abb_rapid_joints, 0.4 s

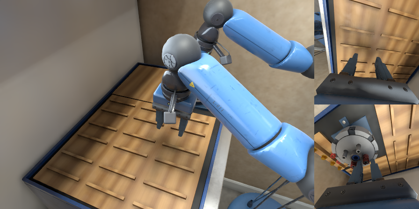R joints -28 10 111 -9 -103 25, 499 -29 110, 34 0 -94, 1 100 1, 25. L joints -4 -2 123 0 -113 -71, 426 189 81, 14 -1 -99, 96 25 13, 52. Torso joints 832. Base. Camera 208 501 476, 49 -59 -64, -80 -60 -6
T_ROB_R: MoveAbsJ [-28.4,10.0,111.4,-9.4,-103.3,25.2], vmax, fine, tool0;
T_ROB_R: g_MoveTo 25.0;
T_ROB_L: MoveAbsJ [-4.2,-2.0,122.6,0.2,-112.9,-71.2], vmax, fine, tool0;
T_ROB_L: g_MoveTo 51.5;
Set_torso [832.4];
Set_base [0.0,0.0,0.0];

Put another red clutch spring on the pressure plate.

T_ROB_R: MoveAbsJ [-28.4,10.0,111.8,-9.4,-103.7,25.2], vmax, fine, tool0;
T_ROB_R: g_MoveTo 24.7;
Set_base [0.0,0.1,0.0];
